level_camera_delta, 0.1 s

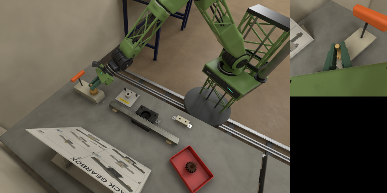R -275 670 538, -74 55 -40, -47 0 88, 13. Base. Camera 763, 3 81 59, 100 -4 0

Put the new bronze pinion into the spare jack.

R501486500500500500487 B500500500
